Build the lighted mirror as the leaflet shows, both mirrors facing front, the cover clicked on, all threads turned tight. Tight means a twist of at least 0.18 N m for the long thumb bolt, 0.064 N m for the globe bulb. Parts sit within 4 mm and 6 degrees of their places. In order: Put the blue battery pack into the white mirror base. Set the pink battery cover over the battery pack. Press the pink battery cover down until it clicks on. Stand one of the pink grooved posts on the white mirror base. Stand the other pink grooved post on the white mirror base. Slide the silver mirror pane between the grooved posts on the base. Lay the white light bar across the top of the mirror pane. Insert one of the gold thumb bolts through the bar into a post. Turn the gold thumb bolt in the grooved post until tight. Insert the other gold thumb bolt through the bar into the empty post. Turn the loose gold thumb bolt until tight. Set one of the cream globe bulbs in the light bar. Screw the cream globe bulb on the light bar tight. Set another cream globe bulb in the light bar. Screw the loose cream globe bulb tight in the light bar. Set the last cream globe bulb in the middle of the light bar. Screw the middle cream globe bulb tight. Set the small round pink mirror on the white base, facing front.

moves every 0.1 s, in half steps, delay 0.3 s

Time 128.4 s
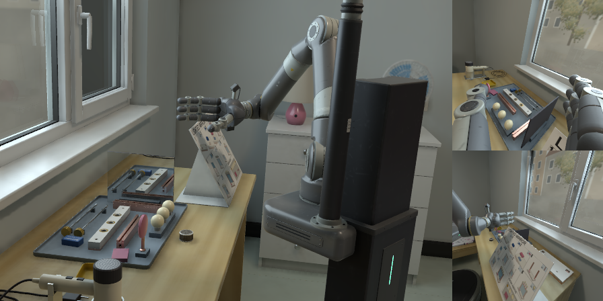C515 R481588678420507441441484579152t500408676i530590678m500590678r470590678e576517657

hold
R500496500
R500486500e500486500
R500472500e501472502
R500462500e500462500
R500454500e499458496
R499452498e499456496
R502454499e501456497
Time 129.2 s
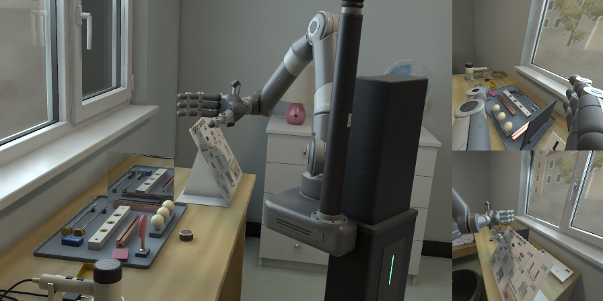C515 R481582678420507441441484579152t500408676i530590678m500590678r470590678e576511656

R500458500e500458500
R500460500e501460502
R500462500e499460503
R500460500e500458500
R500456500e500458500
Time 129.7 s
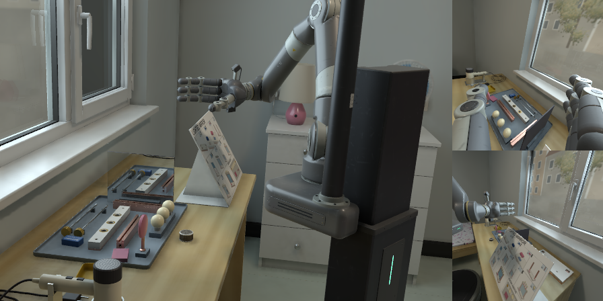C515 R481570678420507441441484579152t500408676i530590678m500590678r470590678e576499656

R500458500e500458500
R500460500e500460500
R500462500e500462500
R500466500e499464503
R500478500e500470510
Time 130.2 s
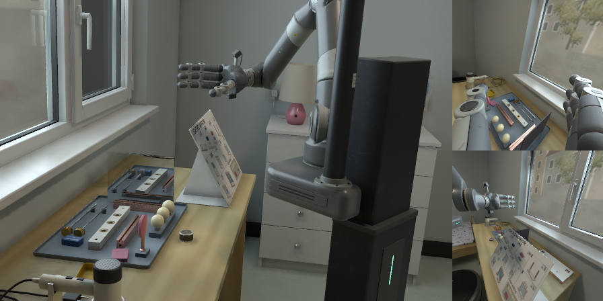C515 R481558678420507441441484579152t500408676i530590678m500590678r470590678e576488656

R500490500
hold
hold
hold
hold
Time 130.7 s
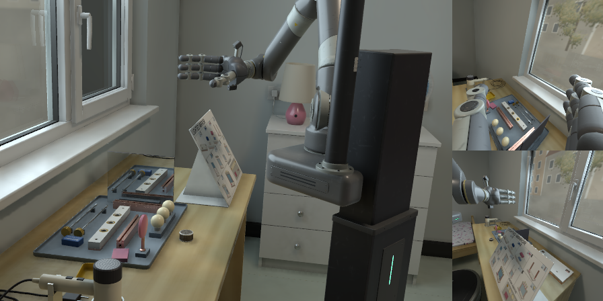C515 R481553678420507441441484579152t500408676i530590678m500590678r470590678e576482657

hold
B500500495
B500500486
B500500474
B500500465
R501500502 B500500456
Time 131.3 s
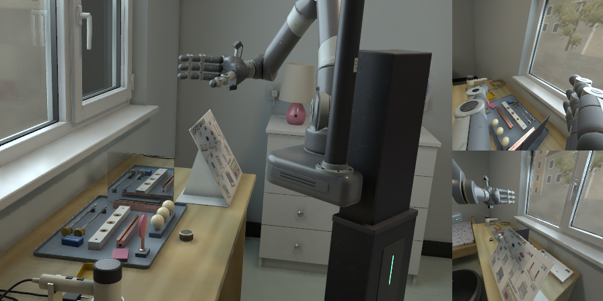C515 R482553679419507442441484579152t500408676i530590678m500590678r470590678e577482657

R501500502 B500500448
B500500440
R503500500 B500500435
B500500430
B500500426
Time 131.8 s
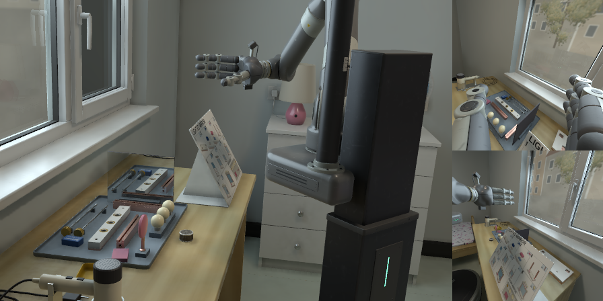C515 R497553695411507456455484588152t500408676i530590678m500590678r470590678e588482658

R502498501 B500500423
B500500421
B500500422
B500500424
R498500499 B500500426
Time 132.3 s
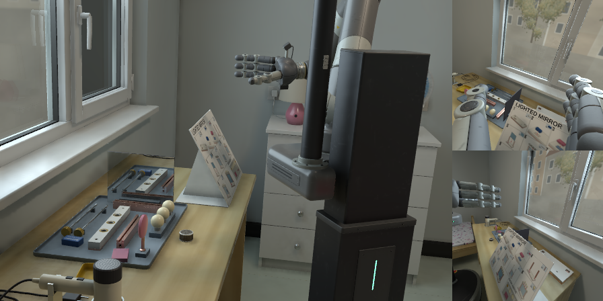C515 R528553717402507482481484597152t500408676i530590678m500590678r470590678e605482655

B500500430
B500500436
B500500443
R498500500 B500500451
B500500459
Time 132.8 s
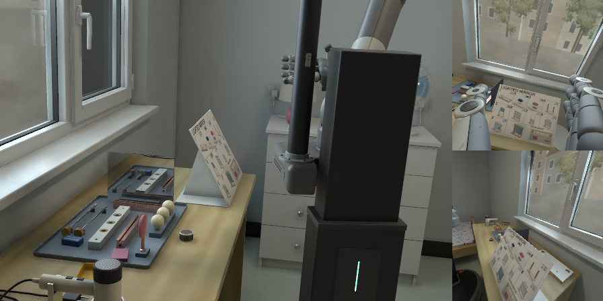C515 R564553729401507511510484598152t500408676i530590678m500590678r470590678e620482649

B500500468
R498500500 B500500477
B500500488
R496500500 B503500497
B511500501
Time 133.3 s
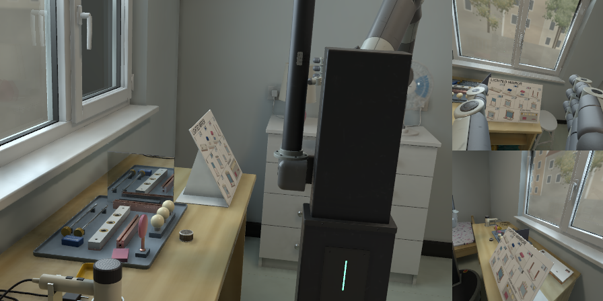C515 R585553731404507527525484595152t500408676i530590678m500590678r470590678e627482643

B524500501
B538500500
R502502506 B548500500
B555500501
B559500501
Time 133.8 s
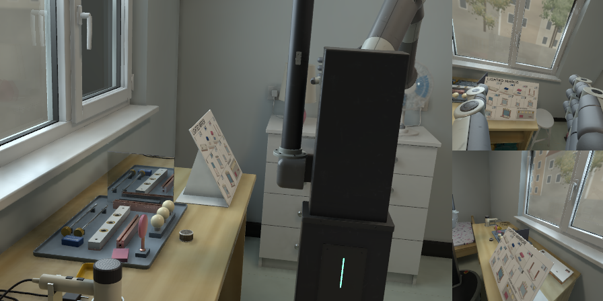C515 R587553737404507528527483595152t500408676i530590678m500590678r470590678e628482653

B561500500
B558500500
B552500500
B543500500
B532500500
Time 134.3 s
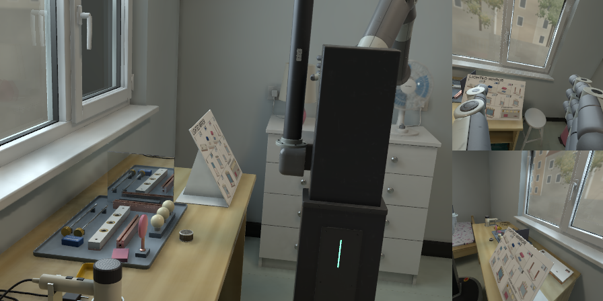C515 R592553770404507528527484595152t500408676i530590678m500590678r470590678e633482685

B519500500
B507500502
B501500510
B502500524
B505500539
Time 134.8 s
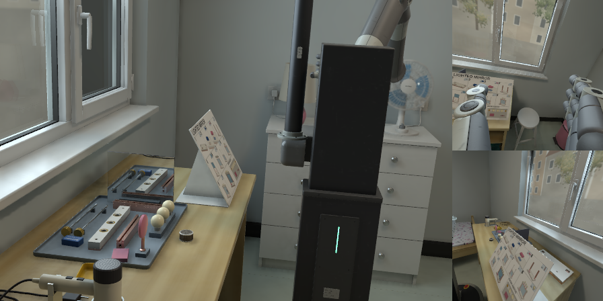C515 R594553788404507528526484595152t500408676i530590678m500590678r470590678e635482700

R496502504 B506500551
R496500500 B507500561
B508501567
B508501571
B508501570
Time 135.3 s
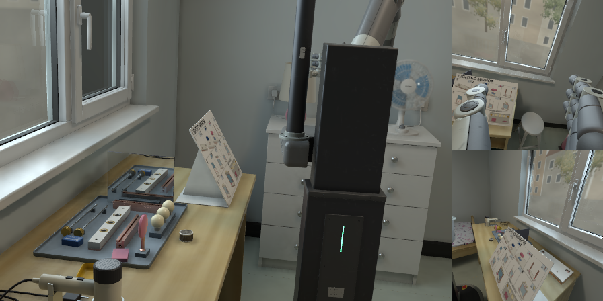C515 R576553788401507515513484598152t500408676i530590678m500590678r470590678e627482708

B508501567
B507501561
B506500551
B505500538
B503500525
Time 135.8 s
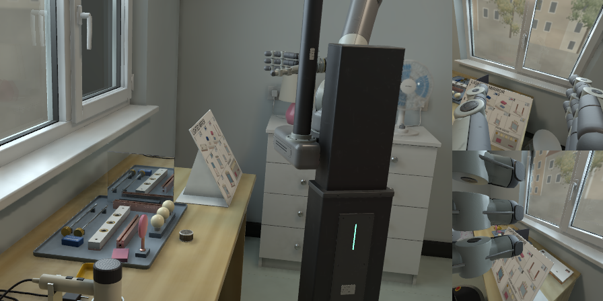C515 R541553783401507488487484598152t500408676i530590678m500590678r470590678e612482719

B501500511
R504498500 B500500503
B500500502
B500500503
B501500505
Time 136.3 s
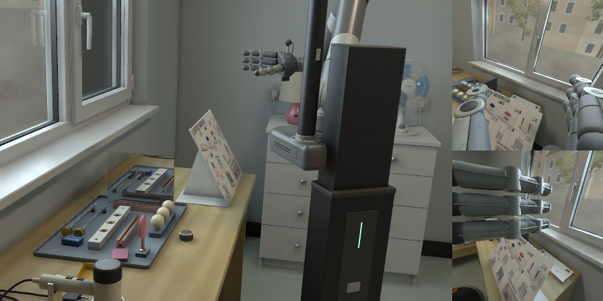C515 R528553778403507478477484596152t500408676i530590678m500590678r470590678e607482721

B501500507
B501500509
B501500511
B501500512
B501500513
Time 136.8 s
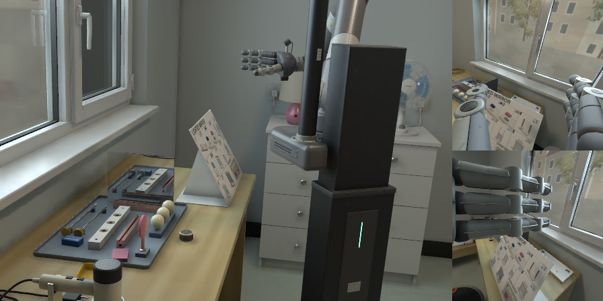C515 R527553777403507476475484596152t500408676i530590678m500590678r470590678e606482722

B502500513
B502500514
B502500515
B502500517
B502500517
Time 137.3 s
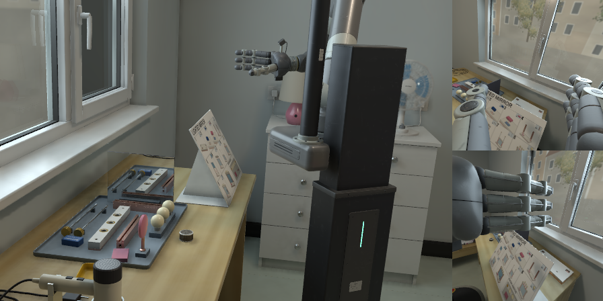C515 R521553774404507471471484594152t500408676i530590678m500590678r470590678e602482723

B502500517
B502500517
B502500517
B502500517
B502500517
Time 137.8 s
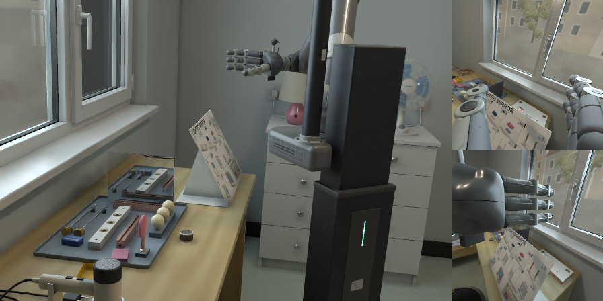C515 R513553770406507465465484592152t500408676i530590678m500590678r470590678e598482724

B502500517
B502500516
B502500515
B501500513
B501500512
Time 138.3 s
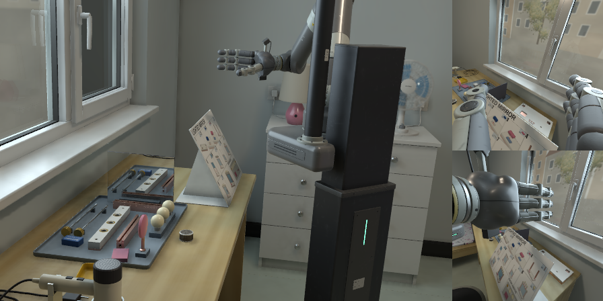C515 R506553766409507459459484590152t500408676i530590678m500590678r470590678e593482726

B501500512
B501500511
B501500509
B501500507
B501500506
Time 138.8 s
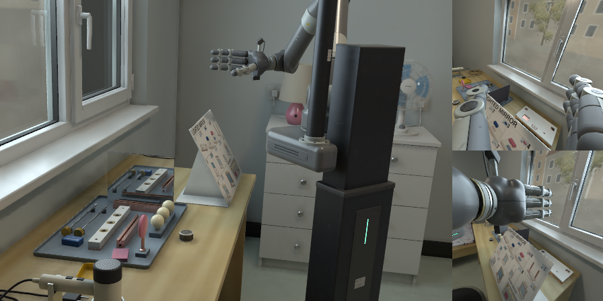C515 R501553762411507455454484587152t500408676i530590678m500590678r470590678e590482726

B501500504
B500500502
hold
hold
B501500501
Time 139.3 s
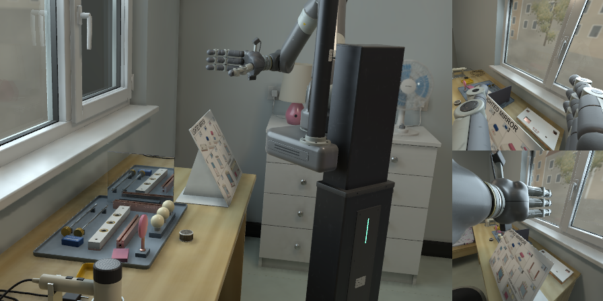C515 R498553760412507453452484586152t500408676i530590678m500590678r470590678e589482726

hold
B500500502
B500500503
B500500504
B501500504
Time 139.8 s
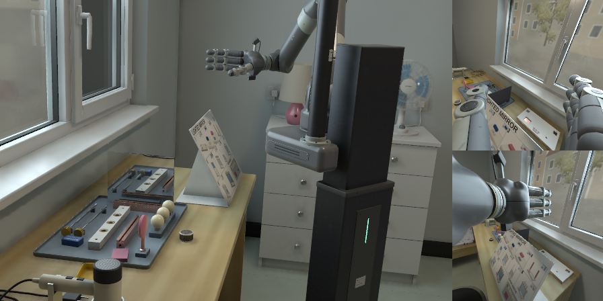C515 R498553760412507453452484586152t500408676i530590678m500590678r470590678e589482726

B501500504
B500500505
B500500506
B501500506
B501500506
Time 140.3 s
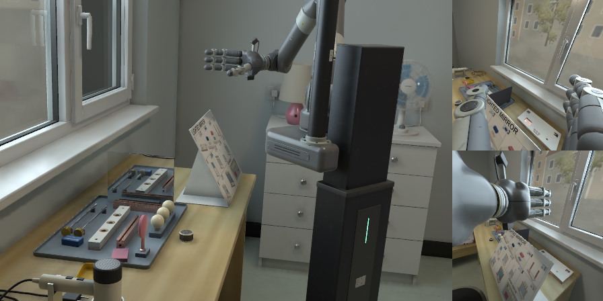C515 R496553759413507451451484586152t500408676i530590678m500590678r470590678e587482726

B501500507
B501500507
B501500507
B501500508
B501500508
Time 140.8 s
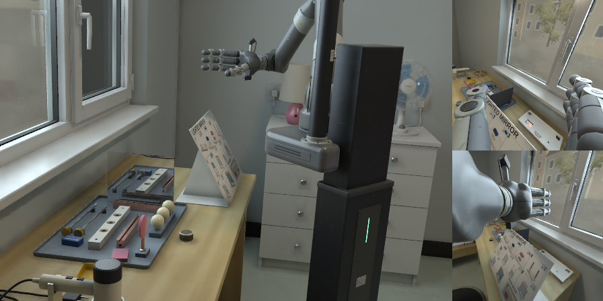C515 R494553757414507449449484584152t500408676i530590678m500590678r470590678e586482727

B501500508
B501500508
B501500509
B501500509
B501500509
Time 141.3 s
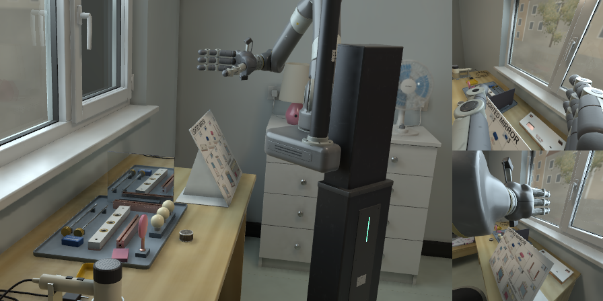C515 R491553754416507447446484583152t500408676i530590678m500590678r470590678e583482727

B501500509
B501500509
B501500508
B501500508
B501500509
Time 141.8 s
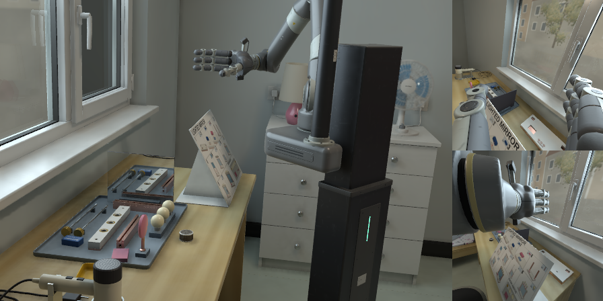C515 R488553751418507444443484581152t500408676i530590678m500590678r470590678e581482727

B501500509
B501500508
B501500508
B501500508
B500500507
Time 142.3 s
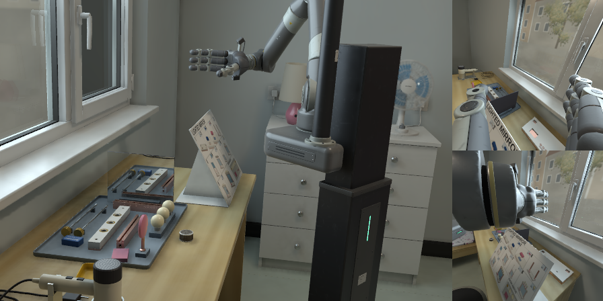C515 R484553748420507441441484579152t500408676i530590678m500590678r470590678e579482727

B500500507
B501500506
B501500506
B501500506
B501500506
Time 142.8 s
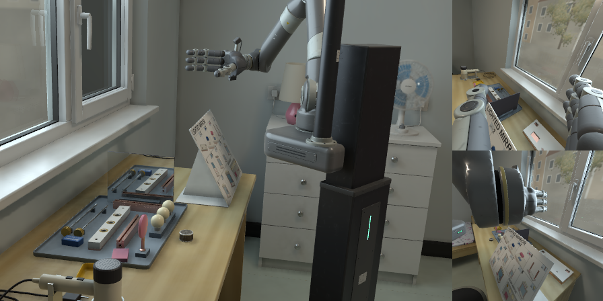C515 R482553745421507439438484577152t500408676i530590678m500590678r470590678e577482727

B501500505
B500500504
B500500503
B500500503
B500500503
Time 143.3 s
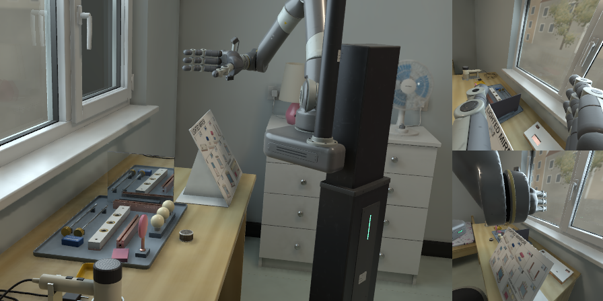C515 R480553743423507437437484576152t500408676i530590678m500590678r470590678e575482727

hold
B501500501
hold
B500500502
B501500508
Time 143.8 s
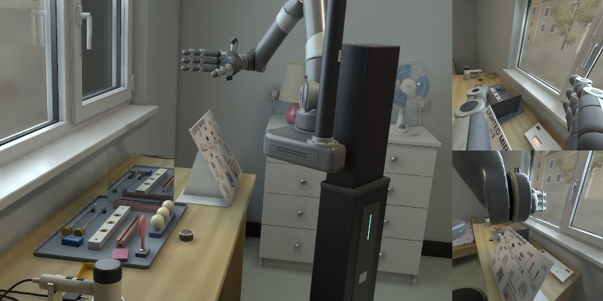C515 R479553742423507436436484575152t500408676i530590678m500590678r470590678e575482727

B502500520
R497502499 B504500534
B505500546
R498500496 B507501556
B507501564
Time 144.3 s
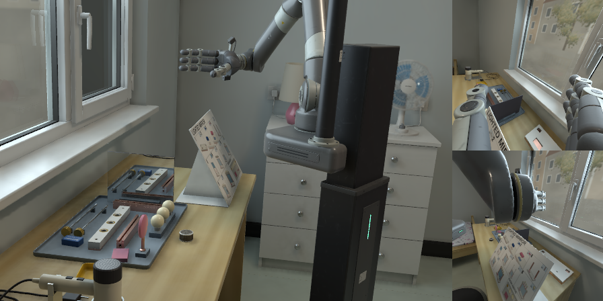C515 R476553738426507433433484572152t500408676i530590678m500590678r470590678e571482727

B508501569
B508501572
B509501572
R500500500 B509501571
B508501566
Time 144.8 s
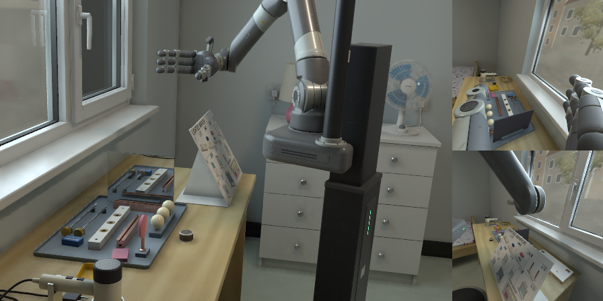C515 R459553711444507418418484555152t500408676i530590678m500590678r470590678e554482722

B506501558
B505501548
B504501538
R500500502 B503500526
B502500513
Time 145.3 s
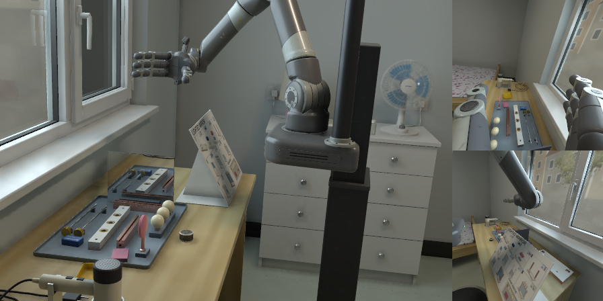C515 R449553679466507406407484532152t500408676i530590678m500590678r470590678e539482714

R502500504
R500500504
hold
hold
R500500500
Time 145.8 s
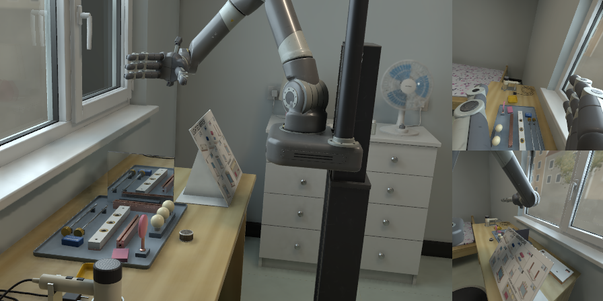C515 R448553671472507404405484526152t500408676i530590678m500590678r470590678e536482713

Ri500504499r500504499
Ri500514494r500514494
Ri500522488r500522488
Ri500520488r500520488
Ri500516489r500516489
Ri500514489r500514489
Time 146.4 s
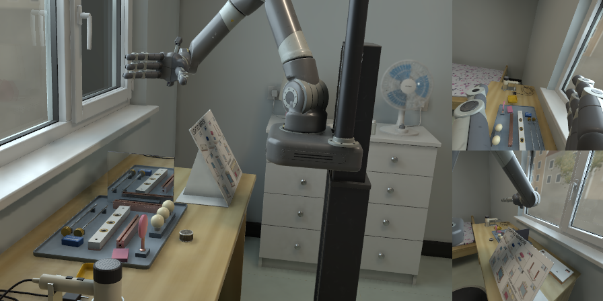C515 R448553672472507404405484526152t500408676i530603673m500590678r470603673e536482713

Ri500511491r500511491
Ri500507494r500507494
Rt500502500m500499500
R495498488506504498500t500510500m500490500
R485498473512508495500t500512500m500488500
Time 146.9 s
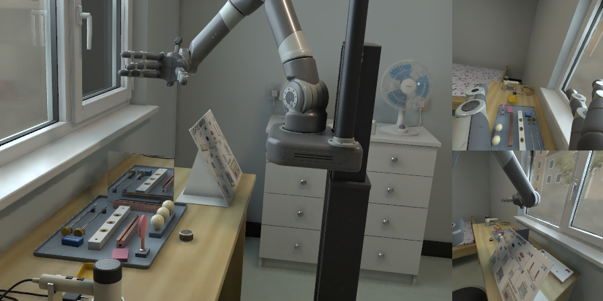C515 R448553672472507404405484526152t500407676i530624657m500590678r470624657e536482713

R478496459520512493500t500511499m500489499
R472496451526518491500t500509499m500490499
R471496444533524488500t500507500m500489500
R471494440537530486500t500506500m500488500
R469494438539536488500t500507500m500488500
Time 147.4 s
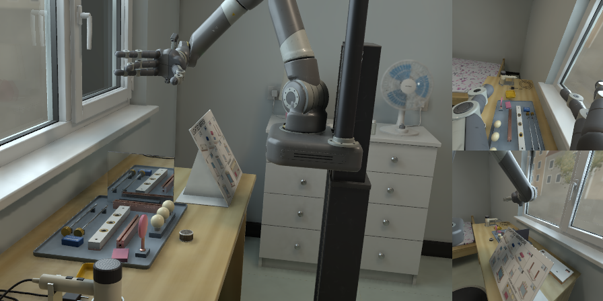C515 R443553664465522409407485532130t500421676i530625657m500575678r470625657e540476700

R467494438539540490500t500507500m500488500
R469496438533542490500t500508500m500488500
R471498440524540491500t500508499m500488500
R471500444518538493500t500509500m500488500
R472506453512534493500t500509500m500488500
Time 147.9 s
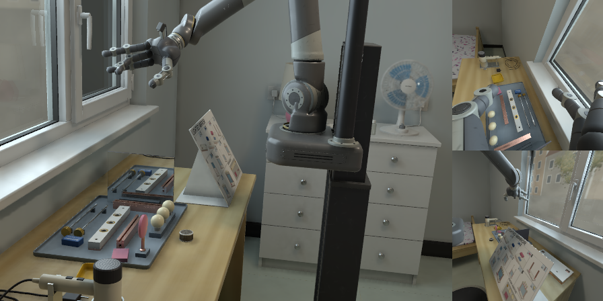C515 R434553647444554437419481556102t500431676i530625657m500557678r470625657e558469676

R478514459506528494500t500510500m500488500
R480520465502524496500t500510500m500488500
R482522467500524494500t500510500m500495500
R484522469500522494500t500510500m500496500
R487522475498516496500t500511500m500498500
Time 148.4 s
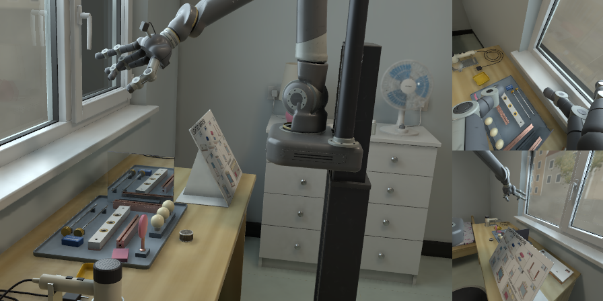C515 R427556635433563460437480575072t500444676i530625657m500539678r470625657e561469671

R489522481494512498500t500512500
R491524486494510496500t500507500
R491524486494510496500t500506499i500497503m500488498r500497503
R491524484494512496500t500503500i500500501m500499500r500500501
R493526484494512496500t500507499i500499501m500492498r500499501
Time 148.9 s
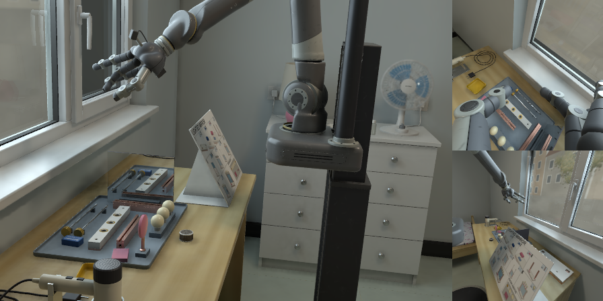C515 R423563629431565469448485584054t500458676i530625657m500535678r470625657e554470674

R491534484492512496500t500503500i500501499m500505501r500501499
R491544486490512494500t500502500
R491546486490512494500
R491550486490512496500
R491568482494508496500
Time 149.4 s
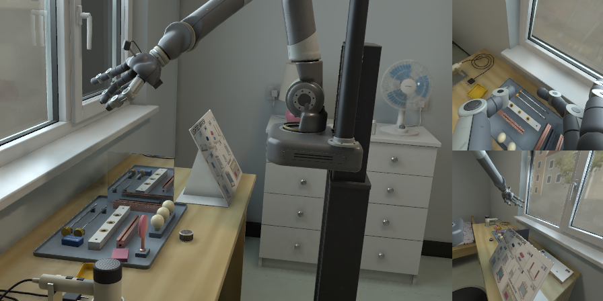C515 R420572625431566471457494590045t500463676i530623659m500532678r470623659e545471673

R487588481496506498500m500501500
R485596477e418532488
R487594479500500500500e418536488
R489584479
R489578483
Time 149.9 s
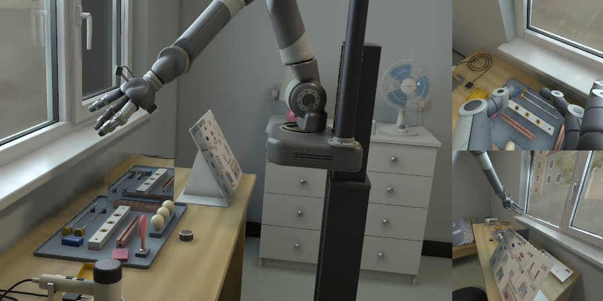C515 R417592620431567473464500593048t500463676i530623658m500534678r470623658e528477670

R493566486
R495554488
R496542494
R498532498
R500516498
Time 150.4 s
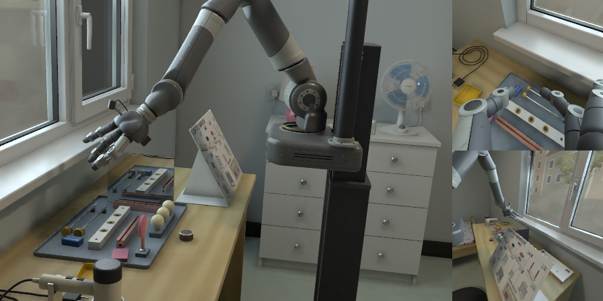C515 R414612615431567473463500593048t500463676i530623658m500534678r470623658e510487668

hold
R502498500
hold
hold
hold
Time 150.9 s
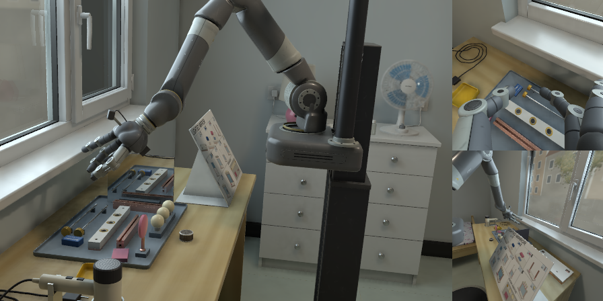C515 R414617614431567473463500593048t500463676i530623658m500534678r470623658e507490668

hold
R513502489504498498500t500495500m500506500
R527506473508496496500
R540510460512492495500t500495500
R544514456514490493500
R542514460514488491500
R538512462516488491500
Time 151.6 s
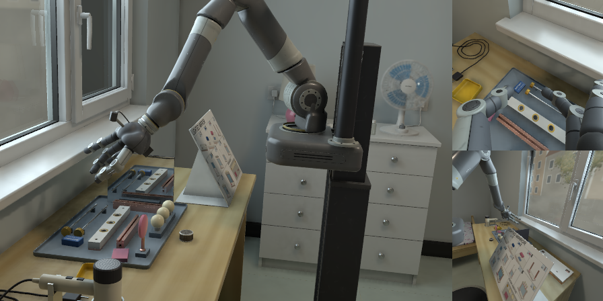C515 R419618609434570474460496591057t500459676i530623658m500539678r470623658e510488661

R536512464516488491500
R534512464514488491500
R528514469514490491500
R521514473512490493500
R521512471512488493500
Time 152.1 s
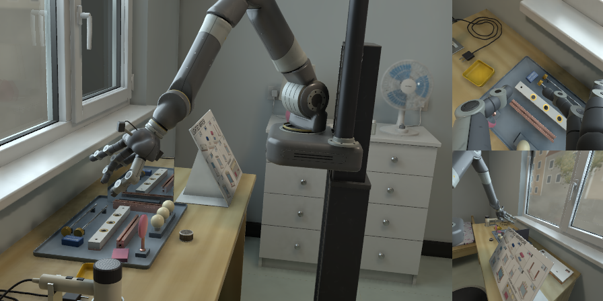C515 R430622598443579477449487585058t500458676i530623658m500540678r470623658e518487645

R521512473512488491500
R520514467512488491500
R510534456519480487500
R497552448527470479500
R462556468529466475500
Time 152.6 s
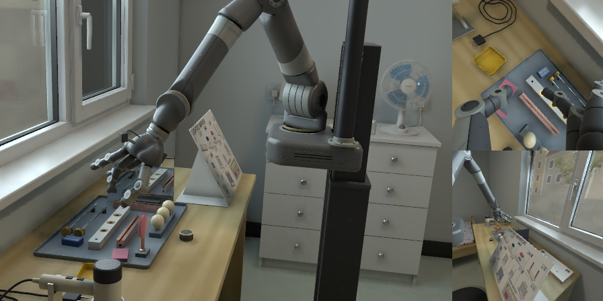C515 R436626590452586481438483577058t500458676i530623658m500540678r470623658e528491627

R426548498527464475500
R407534527521466475500
R406526537517468475500
R414518536513472479500e405580521
R420514536511476481500
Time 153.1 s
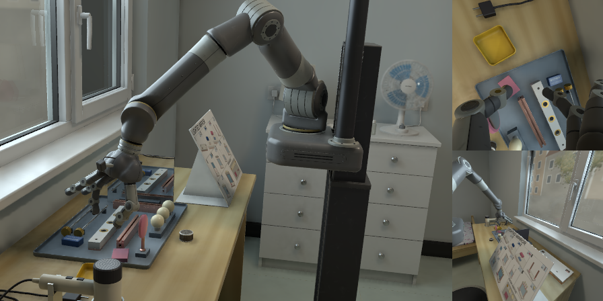C515 R423639585477597493414483548059t500458676i530623658m500540678r470623658e516513611

R432510533509480484500
R445512527504486490500
R463516516502490494500
R480520509500494496500
R490514503500498498500
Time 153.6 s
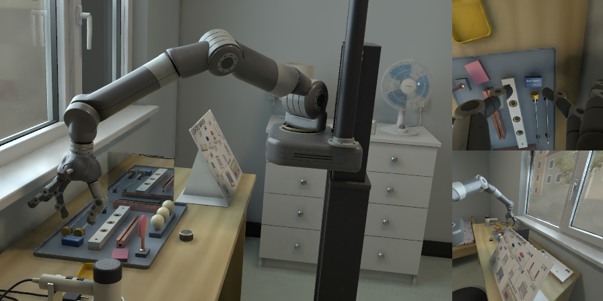C515 R403643595495600500404495527059t500458676i530623658m500540678r470623658e494534618

hold
hold
hold
hold
R500500500
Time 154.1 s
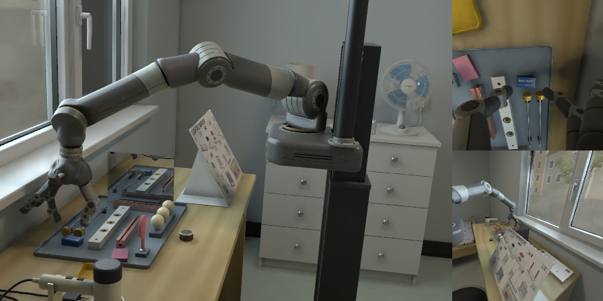C515 R401646596497600501403497524059t500458676i530623658m500540678r470623658e491539620

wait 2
R500514500
R500530498
R500540498500498500500
R500540498
R502536500
R500532500
